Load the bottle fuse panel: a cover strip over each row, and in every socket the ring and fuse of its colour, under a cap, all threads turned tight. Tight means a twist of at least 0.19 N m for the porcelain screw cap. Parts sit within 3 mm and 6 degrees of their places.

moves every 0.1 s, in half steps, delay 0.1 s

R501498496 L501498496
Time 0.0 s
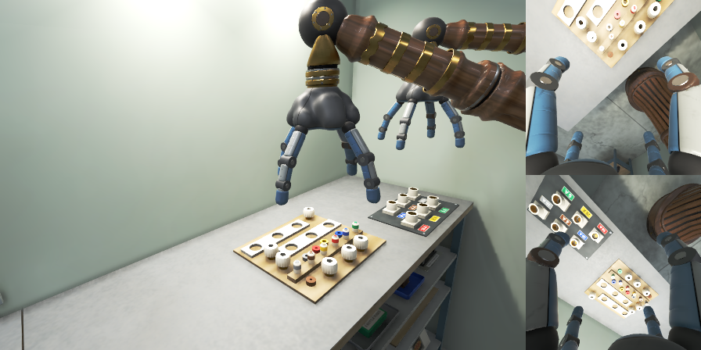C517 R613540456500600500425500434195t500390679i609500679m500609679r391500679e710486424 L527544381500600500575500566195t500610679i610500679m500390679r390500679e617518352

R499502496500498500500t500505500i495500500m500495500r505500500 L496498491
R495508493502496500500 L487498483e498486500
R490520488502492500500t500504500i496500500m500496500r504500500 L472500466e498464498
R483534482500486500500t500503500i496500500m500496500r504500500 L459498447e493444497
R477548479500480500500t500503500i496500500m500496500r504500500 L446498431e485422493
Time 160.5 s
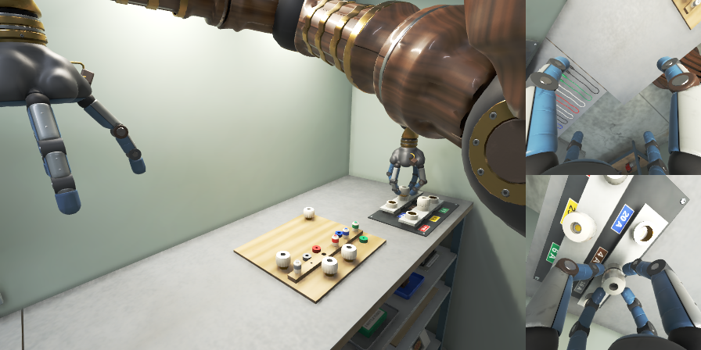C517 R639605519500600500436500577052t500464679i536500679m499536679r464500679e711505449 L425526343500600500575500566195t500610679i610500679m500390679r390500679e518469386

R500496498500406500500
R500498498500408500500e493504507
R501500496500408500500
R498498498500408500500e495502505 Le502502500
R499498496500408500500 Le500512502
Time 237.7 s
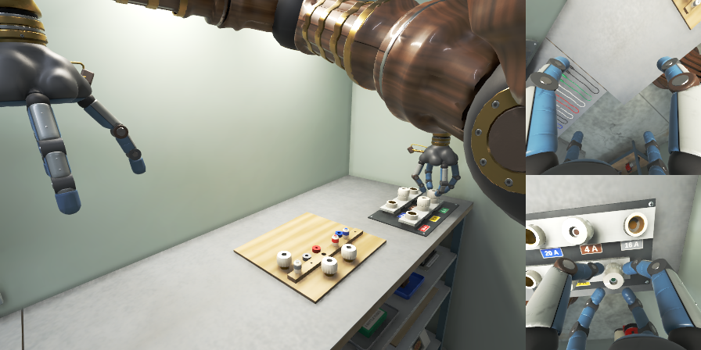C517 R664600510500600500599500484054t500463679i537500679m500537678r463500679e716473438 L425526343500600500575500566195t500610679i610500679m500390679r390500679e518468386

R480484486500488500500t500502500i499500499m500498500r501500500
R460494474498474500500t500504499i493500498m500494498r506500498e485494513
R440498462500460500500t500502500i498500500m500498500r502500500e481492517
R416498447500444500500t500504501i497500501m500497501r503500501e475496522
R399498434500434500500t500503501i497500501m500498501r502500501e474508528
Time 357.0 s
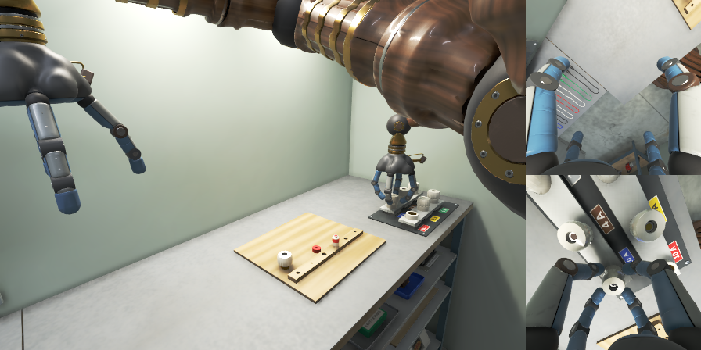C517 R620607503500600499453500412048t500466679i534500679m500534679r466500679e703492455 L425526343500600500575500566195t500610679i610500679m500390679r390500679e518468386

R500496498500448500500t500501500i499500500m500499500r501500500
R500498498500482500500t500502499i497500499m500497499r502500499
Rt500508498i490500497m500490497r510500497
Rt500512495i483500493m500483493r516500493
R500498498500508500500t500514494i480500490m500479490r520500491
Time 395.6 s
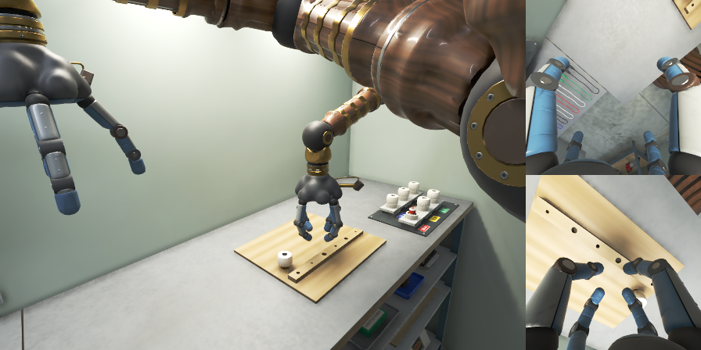C517 R529601429501600500420501440056t500462679i538500679m500538679r462500679e612492472 L425526343500600500575500566195t500610679i610500679m500390679r390500679e519468386

R422500459500478502500e421518479
R439500468500482502500
R452502474502484502500
R469506482502488502500
R484508489500494502500
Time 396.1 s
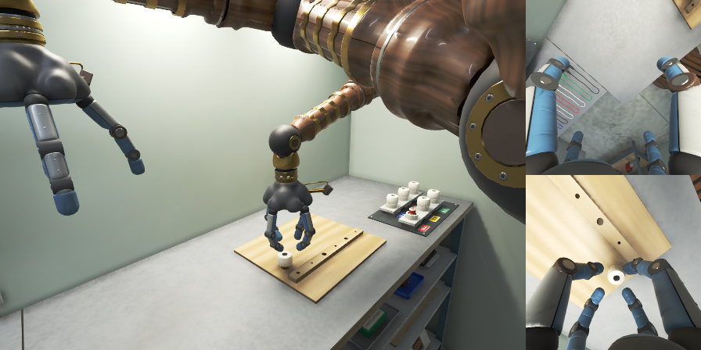C517 R511601420501600500432501426056t500462679i538500679m500538679r462500679e595496467 L425526343500600500575500566195t500610679i610500679m500390679r390500679e519468386

R495506495
hold
hold
hold
R500506498
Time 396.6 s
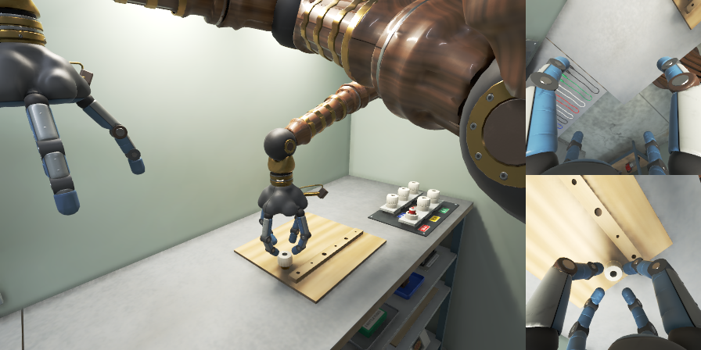C517 R509603419500600500433500425056t500462679i538500679m500538679r462500679e594497467 L425526343500600500575500566195t500610679i610500679m500390679r390500679e519468386

R500514498
R500526498e489514496
R502532498
R502530498
R502526498
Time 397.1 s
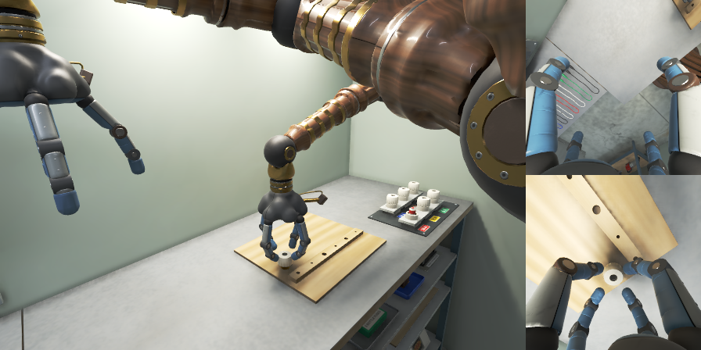C517 R509609419501600500433500425056t500462679i538500679m500538679r462500679e593500467 L425526343500600500575500566195t500610679i610500679m500390679r390500679e519468386

R502516500
R502508498
R502504498
hold
hold
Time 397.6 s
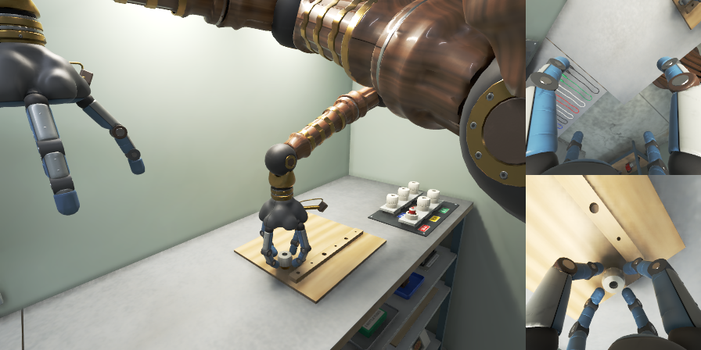C517 R509613419500600500433500425056t500462679i538500679m500538679r462500679e593502467 L425526343500600500575500566195t500610679i610500679m500390679r390500679e519468386

Rt500503500i497500500m500497500r503500500
Rt500509500i491500500m500491500r509500500
Rt500504500i497500500m500497500r503500500
Rt500505498i493500497m500493497r508500497
Rt500502500i497500500m500497500r503500500
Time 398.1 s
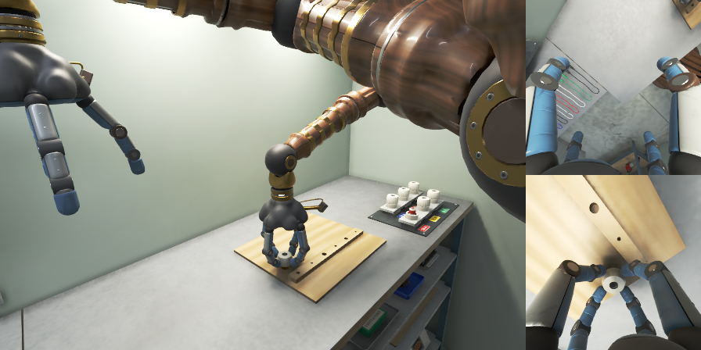C517 R509613419500600500433500426044t500469679i532500678m500532678r468500679e593502467 L425526343500600500575500566195t500610679i610500679m500390679r390500679e519468386

Rt500504500i496500500m500496500r504500500
Rt500499500i501500500m500501500r499500500
Rt500503498i494500497m500494497r507500497
Rt500508495i488500493m500488493r513500493
R500498498t500511495i484500492m500485492r516500492
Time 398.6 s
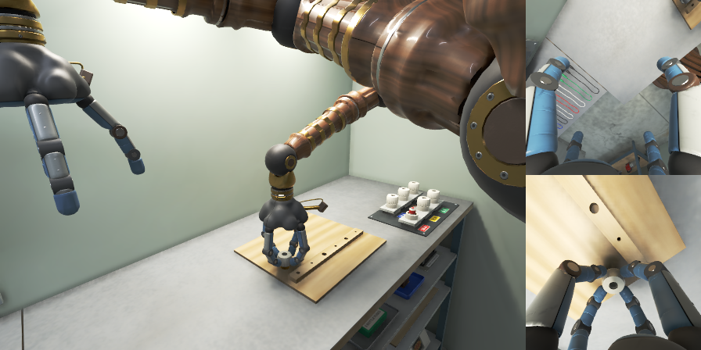C517 R509613419500600500433500426038t500471678i529500677m500529677r471500678e593502467 L425526343500600500575500566195t500610679i610500679m500390679r390500679e519468386

Rm500486494
Rt500509496i486500494
hold
hold
R504488501500498500500
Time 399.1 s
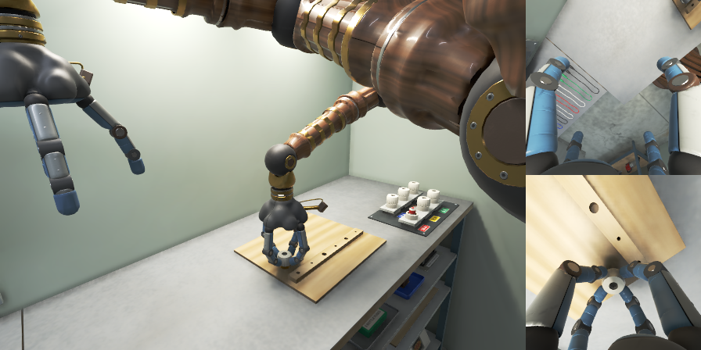C517 R509613419500600500433500426037t500471677i529500677m500528677r472500677e593502467 L425526343500600500575500566195t500610679i610500679m500390679r390500679e519468386

R510478502500496500500
R525462509500490500500
R541448518500482500500e540464514
R565442533500472500500e569450521
R586446541500464500500e589452523
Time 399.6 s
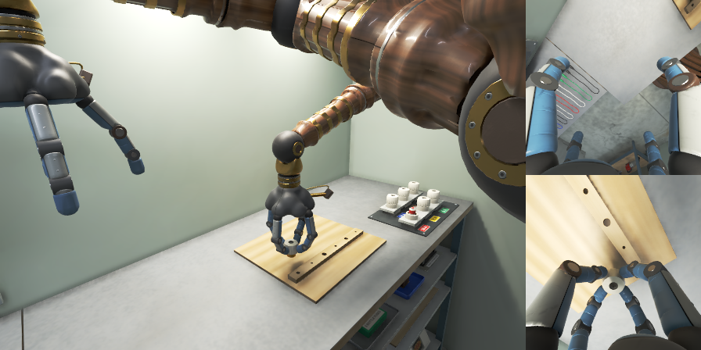C517 R518602424500600500445500417037t500471677i529500677m500528677r472500677e604493470 L425526343500600500575500566195t500610679i610500679m500390679r390500679e519467386

R603456548500460500500e608464523
R612470554500460498500e622472521
R615486557498460498500e624478514
R614496554498458498500e625482508
R614498554500458498500i486501493m499487494e622486499
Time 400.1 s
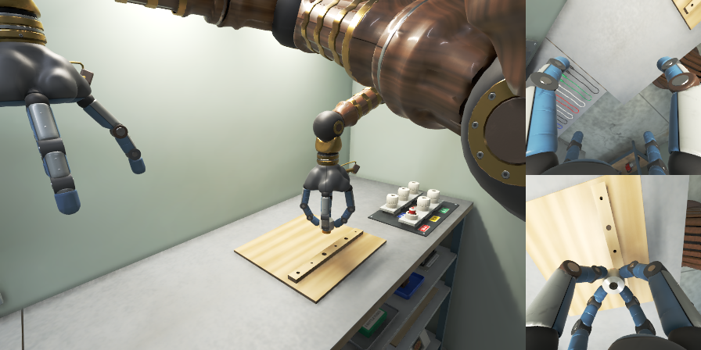C517 R548595438500600500481500402037t500471677i529500677m500528677r472500677e638484474 L425526343500600500575500566195t500610679i610500679m500390679r390500679e519467386

R614498554500460498500e622480489
R614498554500460498500e622480481
R614498554500458498500e617482474
R614498552500458500500e615484465
R612498552500460500500e612482458
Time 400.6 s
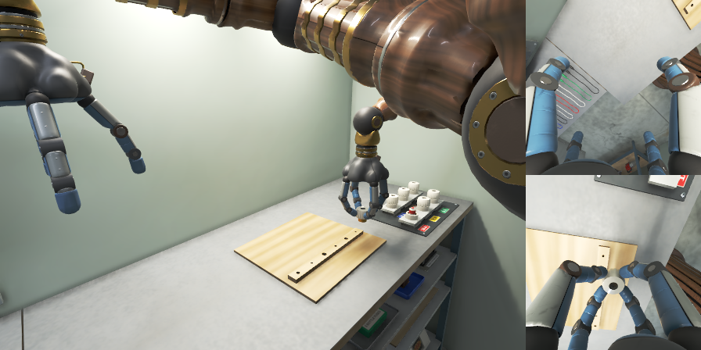C517 R580595454500600500520500402037t500472677i529500677m500528677r472500677e673479467 L425526343500600500575500566195t500610679i610500679m500390679r390500679e519468386

R614496554500460498500e605482453
R612498554500458498500e595484449
R610498552500458498500e585486447
R605498549502458498500e580488446
R592498542502460500500e564492451
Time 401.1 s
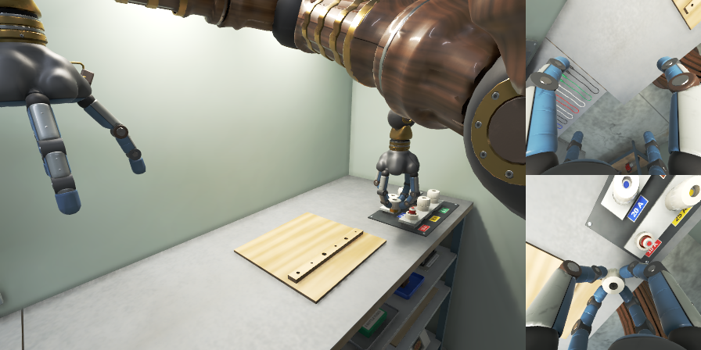C517 R611595469500600500557500418037t500472677i529500677m500528677r472500677e701474452 L425526343500600500575500566195t500610679i610500679m500390679r390500679e518468386

R576498537500460500500e550494461
R560496528500464498500e534496472
R545498521500472498500r514499494e522500482
R528498512500484498500
R513500505502492498500
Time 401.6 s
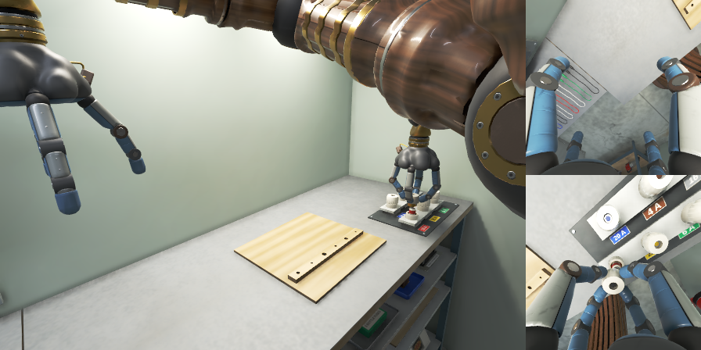C517 R626595476500600499578499437037t500471677i529500677m500528677r472499678e711473443 L425526343500600500575500566195t500610679i610500679m500390679r390500679e518468386

R506500501502496498500
hold
R501496496500500500500
hold
hold
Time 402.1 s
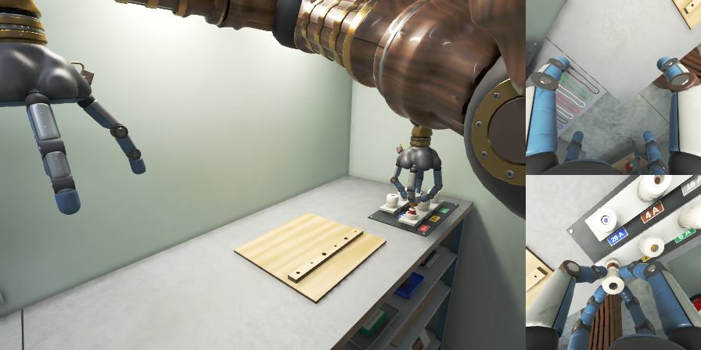C517 R627595477501600500579499439037t500471677i529500677m500528677r472499678e711473443 L425526343500600500575500566195t500610679i610500679m500390679r390500679e518468386

hold
R498498498
hold
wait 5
R501504496
R501510496
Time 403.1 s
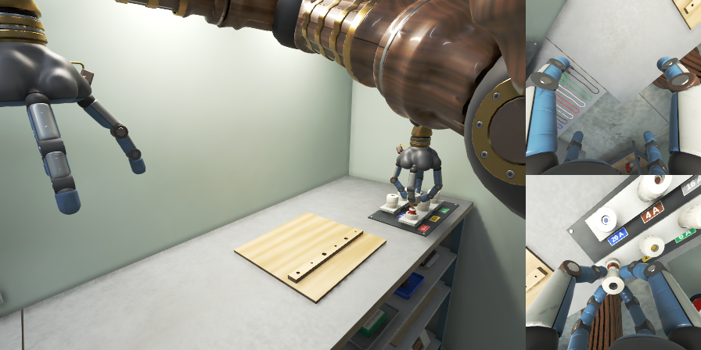C517 R627596476501600500579499439037t500471677i529500677m500528677r472499678e711473443 L425526343500600500575500566195t500610679i610500679m500390679r390500679e518468386

R500516498
R498518498
R498514498
R500506498
hold
